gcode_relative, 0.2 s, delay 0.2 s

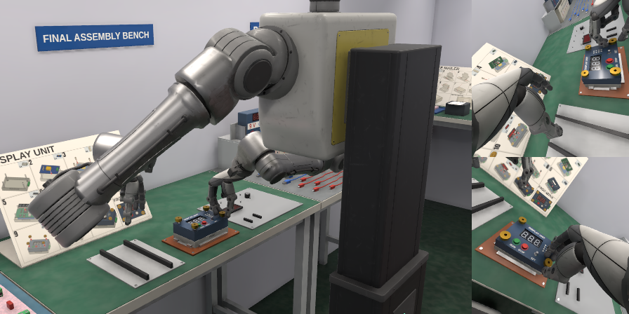R 387 -40 875, 0 0 -100, 100 -1 0, 21, tips 15 31 134, 26 68 135, 7 69 136, -11 46 63. L 506 180 909, 0 0 -100, -64 77 0, 84, tips 11 -1 133, 26 -101 135, 7 -101 135, -11 -43 71. Base. Camera -497 898 1418, 64 -72 -28, -75 -66 0

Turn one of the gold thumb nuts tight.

T1 G91 G1 X-0.7 Y0.3 Z11.8 A0.0 B0.0 C0.0 S21.8
T1 M100 (thumb) 0.0 -1.6 0.0
T1 M100 (ring) 0.0 -1.5 2.2
T2 G91 G1 X0.0 Y0.0 Z0.0 A0.0 B0.0 C0.0 S84.0
